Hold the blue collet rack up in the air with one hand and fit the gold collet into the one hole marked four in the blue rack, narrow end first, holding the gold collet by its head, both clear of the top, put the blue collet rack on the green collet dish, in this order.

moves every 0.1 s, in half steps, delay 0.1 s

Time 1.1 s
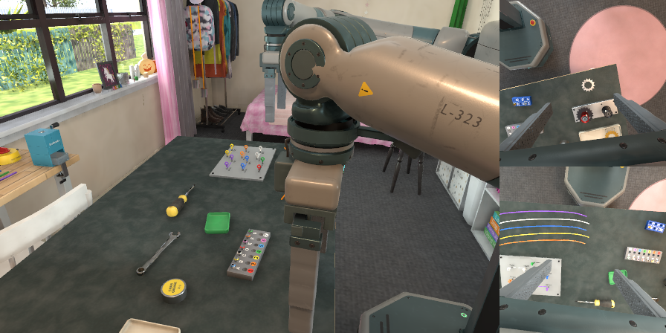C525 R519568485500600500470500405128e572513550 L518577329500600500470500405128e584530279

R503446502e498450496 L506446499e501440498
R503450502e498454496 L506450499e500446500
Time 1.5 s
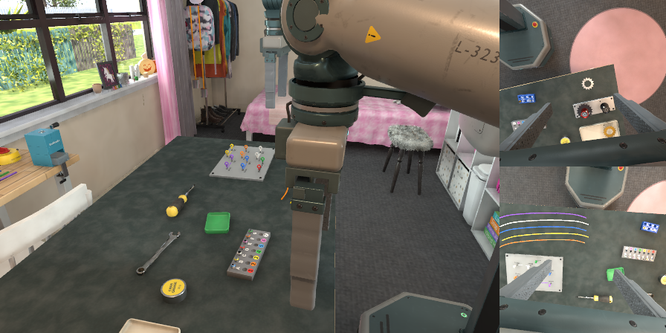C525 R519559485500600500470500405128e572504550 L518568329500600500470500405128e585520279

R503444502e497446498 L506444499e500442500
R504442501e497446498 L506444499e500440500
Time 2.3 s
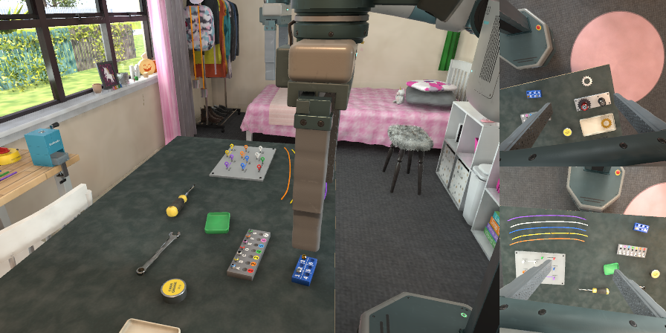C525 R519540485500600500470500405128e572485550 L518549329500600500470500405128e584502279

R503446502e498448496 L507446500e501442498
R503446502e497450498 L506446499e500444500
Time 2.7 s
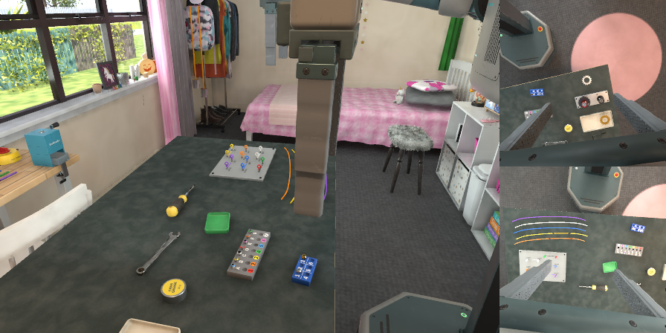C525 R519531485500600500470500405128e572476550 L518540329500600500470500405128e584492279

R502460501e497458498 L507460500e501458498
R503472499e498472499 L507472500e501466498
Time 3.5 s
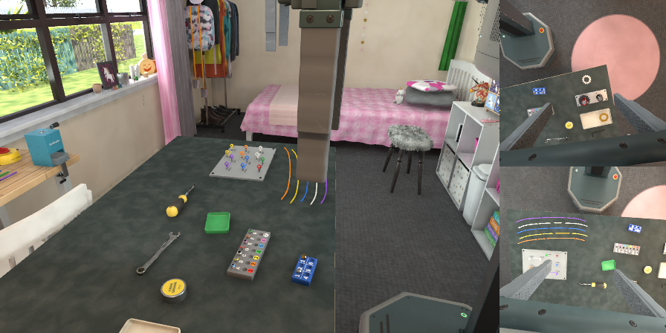C525 R519523485500600500470500405128e572468551 L518533329500600500470500405128e585486279

hold
L506518512503500509500e503558502
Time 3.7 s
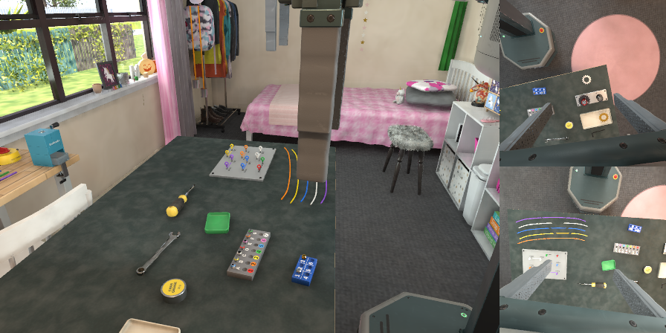C525 R519523485500600500470500405128e572468551 L518532329500600500470500405128e585486279

Re498500496 L509544523505502518500e512608504
L509576536511502527500e533638505
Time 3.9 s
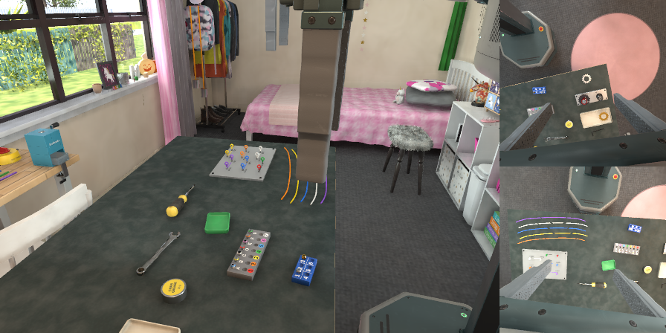C525 R519523485500600500470500405128e572468551 L518534330498600501469500405128e585488279

L509592543512502532500e555626504
R504500501 L512608550513502538500e576638509
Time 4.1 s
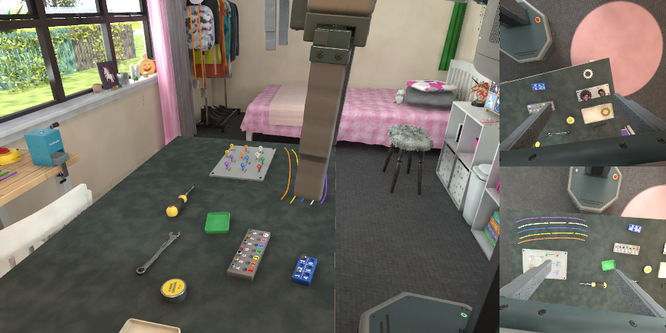C525 R519523485500600500470500405128e572468550 L519540333490599504468501405128e586500280

L511612554513502541500e588650520
L512612557515502542500e601660533
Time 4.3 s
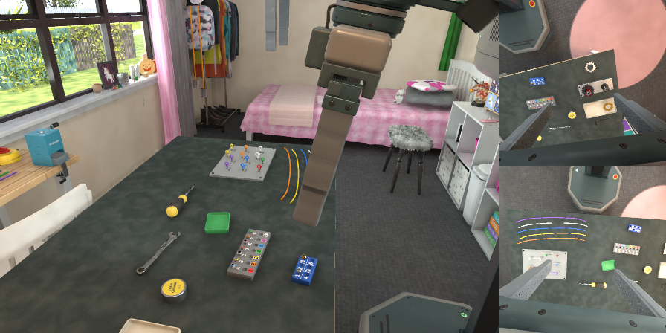C525 R519523485500600500470500405128e572467551 L519550337479598508468501405128e592511280

L511614558515502542500
L513612562515502542500
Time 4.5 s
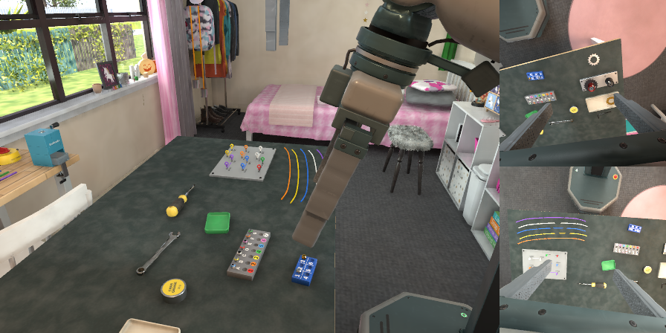C525 R519523485500600500470500405128e572467551 L520560342468594512467501406128e600524282

L515608566513502541495
L518600576512502535500
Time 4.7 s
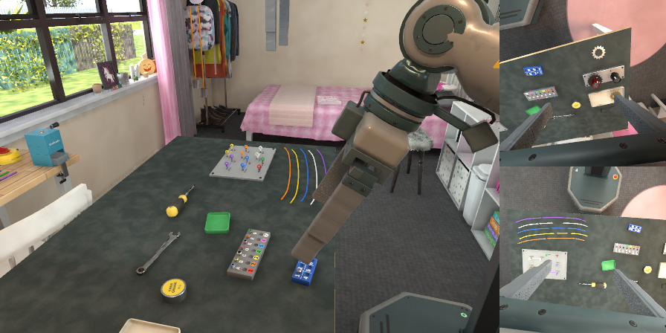C525 R519523485500600500470500405128e572468551 L521569347458589516467501406128e610537287

L523592584512502532494
L526586593510502528500
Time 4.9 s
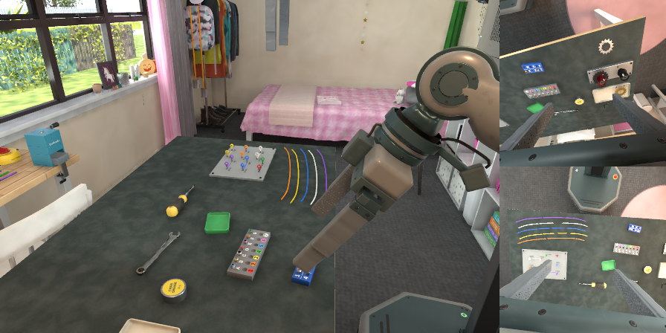C525 R519523485500600500470500405128e572468550 L522578353449584519466501406117e620547292

L530582598509502526495
L533578603509502526500
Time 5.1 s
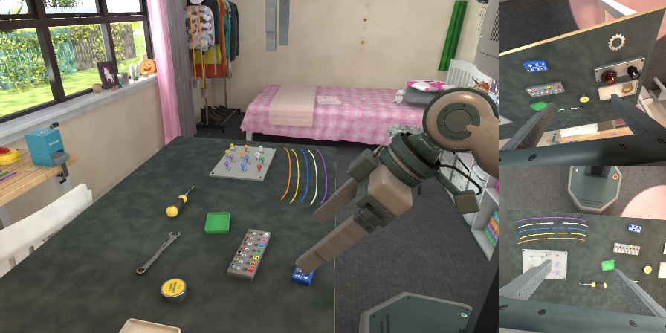C525 R519523485500600500470500405128e572468550 L524585360443579522465501406112e628556299

L533578603509502523496e597580613
L532578602509502523500
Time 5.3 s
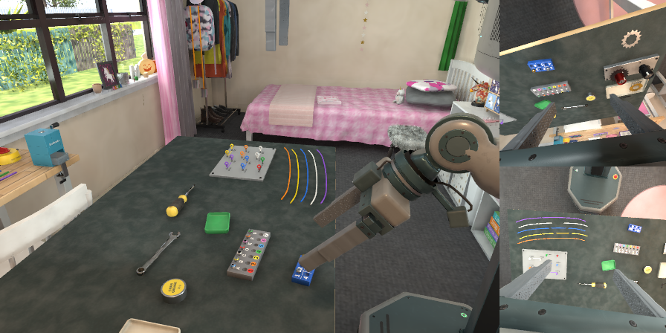C525 R519523485500600500470500405128e572468550 L526592369437574524465500406108e636563307

L531578599507502522500
L530578591508502520500
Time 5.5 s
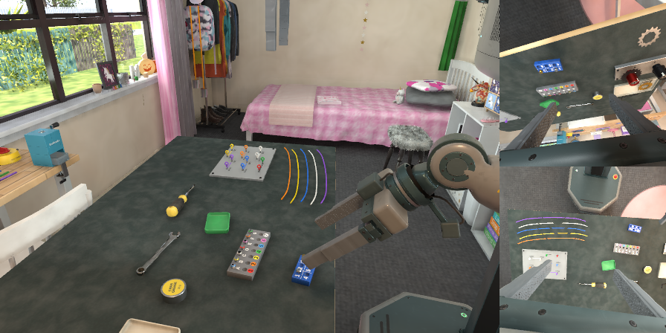C525 R519523485500600500470500405128e572467550 L529598377433570526464500407108e645569317

L528580583506502519500
L525580573508502517500
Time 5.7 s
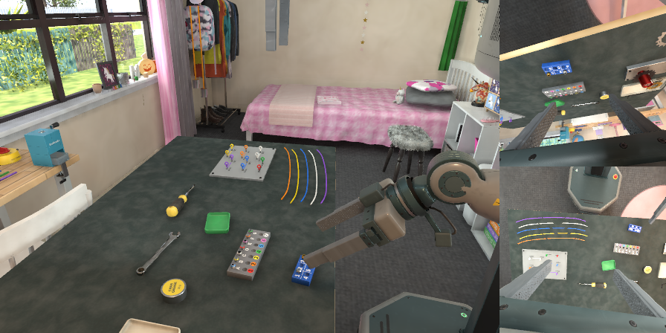C525 R519523485500600500470500405128e572467550 L531605385429565528464500407108e652573326

L524578567506502516497
L519568557505502513500
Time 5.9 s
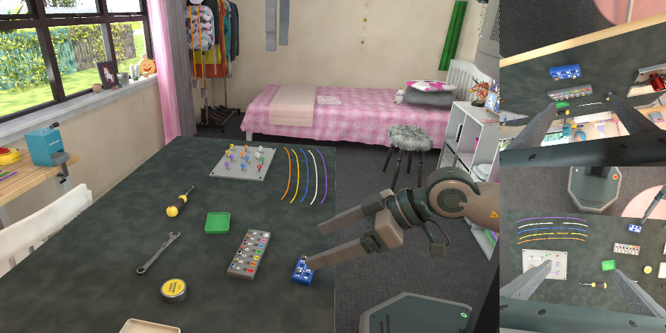C525 R519523485500600500470500405128e572467550 L533612390426561529463500407108e658575333

L517556546505500511500
L511536530503500507500
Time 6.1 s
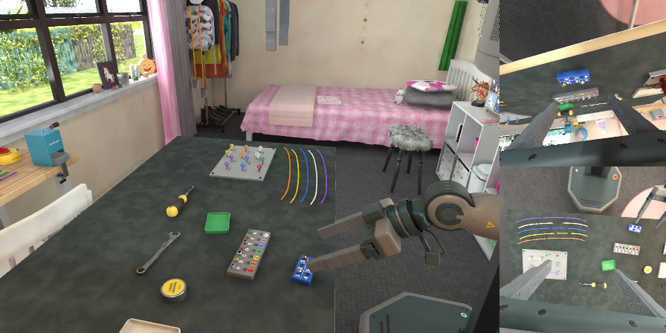C525 R519523485500600500470500405128e572467550 L534618395424558530463500407105e662576339

hold
hold
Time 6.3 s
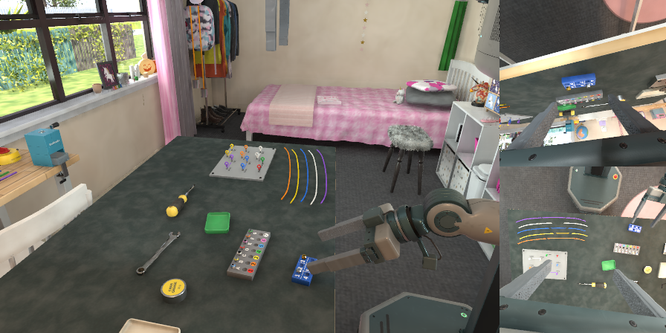C525 R519523485500600500470500405128e572467550 L535621398423556531463500407105e665577342

hold
hold
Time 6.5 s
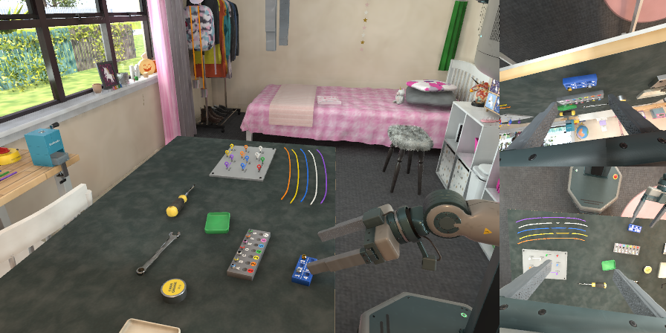C525 R519523485500600500470500405128e572467550 L535621398423556531463500407105e665577343

hold
L503498499
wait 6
L496510502500502500497
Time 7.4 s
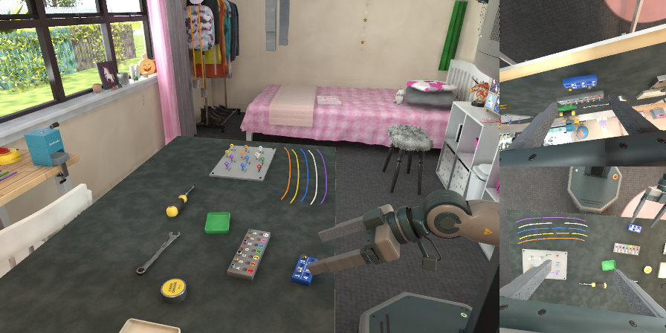C525 R519523485500600500470500405128e572467550 L535621398423556531463500407105e665577343

L492524504
L485536507
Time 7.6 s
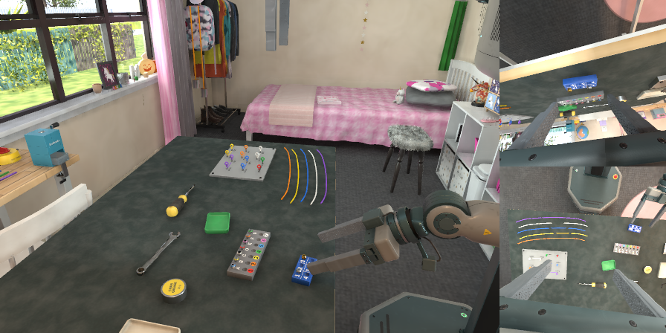C525 R519523485500600500470500405128e572467550 L535622398423556531463500407102e665577343

L485542507500502500500
L489540505
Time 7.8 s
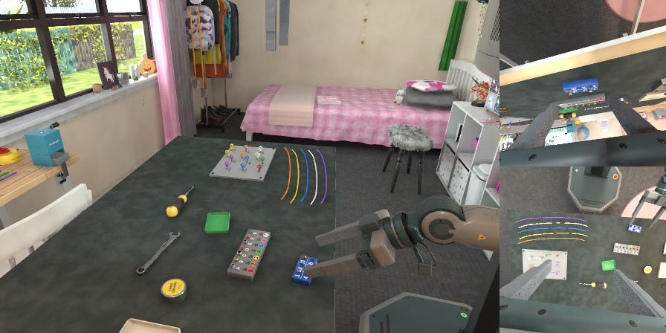C525 R519523485500600500470500405128e572467550 L533625399423556531462500407102e663578343

L493534503
L499526502500500500497
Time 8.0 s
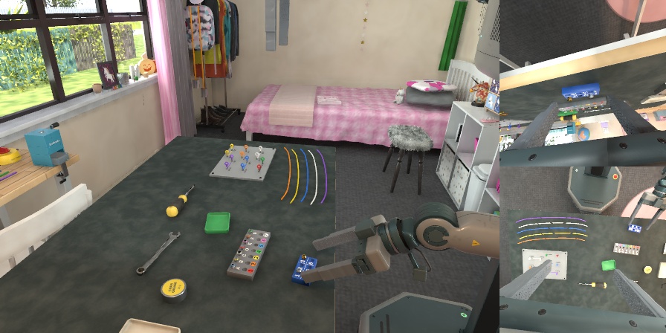C525 R519523485500600500470500405128e572467550 L532629399423556532462500408102e662579343

L502520501
hold
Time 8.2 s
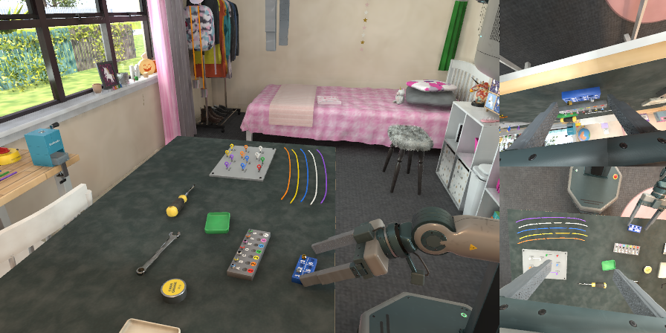C525 R519523485500600500470500405128e572467550 L532631399423556532462500408099e661579344

hold
hold
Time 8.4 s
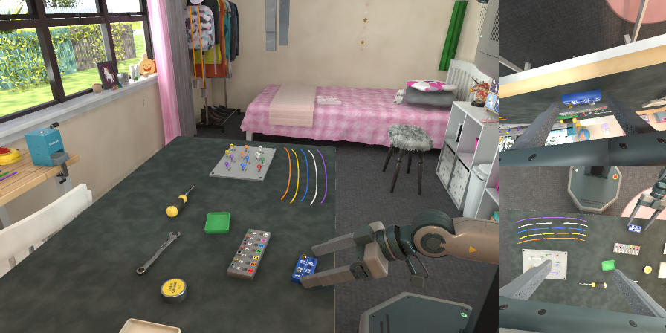C525 R519523485500600500470500405128e572467550 L532632399423556532462500408099e661579344

L500498500500500500466
hold
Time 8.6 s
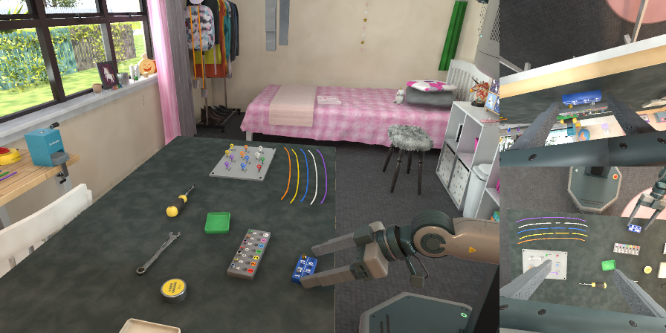C525 R519523485500600500470500405128e572467550 L532632399423556532462500408085e661579344

hold
hold
hold
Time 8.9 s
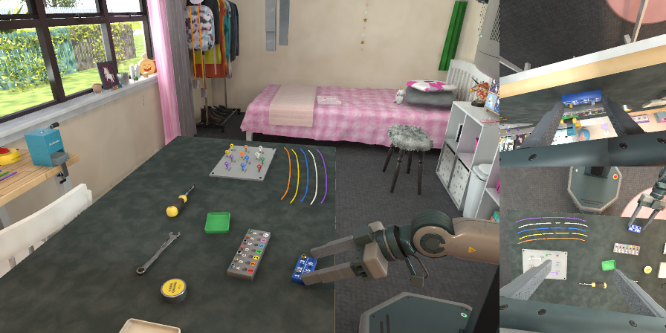C525 R519523485500600500470500405128e572467550 L532632399423556532462500408079e661579344

hold
R500522490500492500490 L502486501
R496548481500484500474 L499472504
R492580470500476500500 L495452514
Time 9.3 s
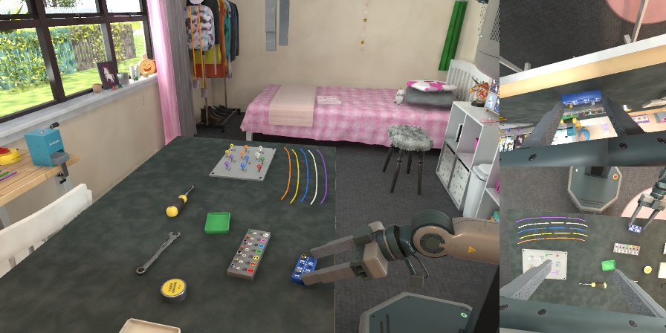C525 R519524485500600500470500404124e572468550 L532632399423556532462500408079e661579344

R487600462500470500483 L487440525
R486614457499466502500 L477432545
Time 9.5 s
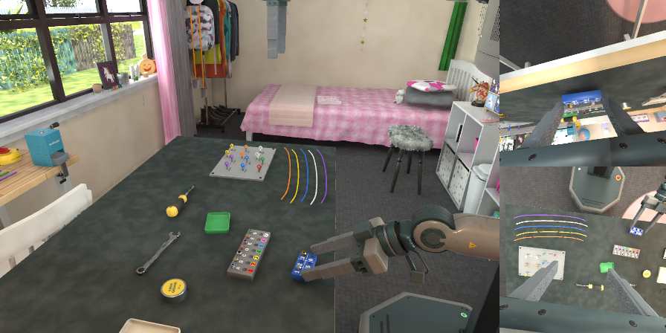C525 R518530483500600500476500403102e570471549 L532629400424556532462500408079e661579344

R487622452499462502482 L467432562
R487624452499462502500 L456438581
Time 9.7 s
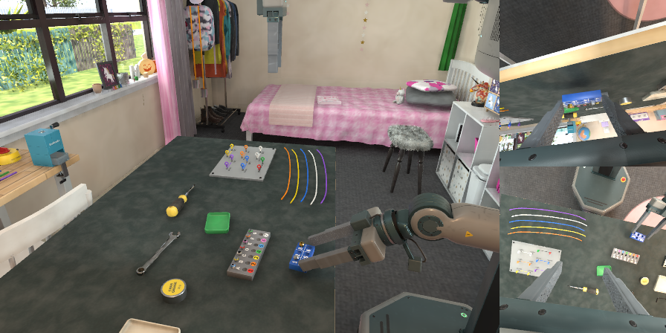C525 R516539479501600500486500401085e568477546 L530624403424556532462500408079e659580346

R487626452499462502483e477572455 L447446597
R485626451499462502500e478566451 L441454607
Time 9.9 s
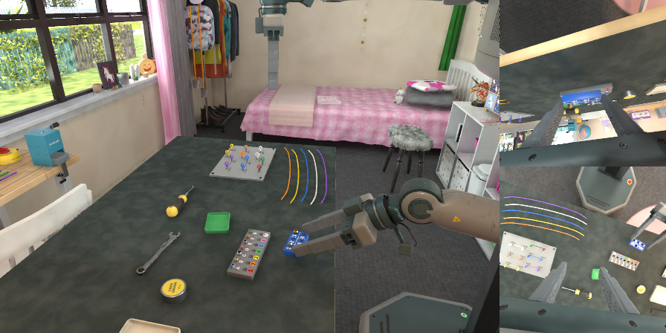C525 R515549475501600500497500400067e566484543 L527618409424556532462500408079e656583352

R485626451501462503483e480568448 L438460615
R485626451501462503500 L438464615
